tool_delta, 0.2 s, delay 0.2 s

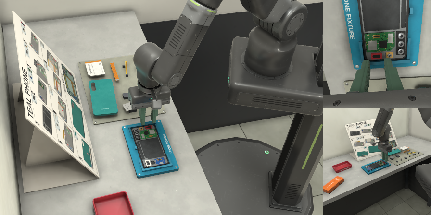R 22 1023 974, 0 100 0, -95 0 -30, 22. Camera 1060, 4 71 71, 100 -6 0

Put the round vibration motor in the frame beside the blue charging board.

R444479488500500471496
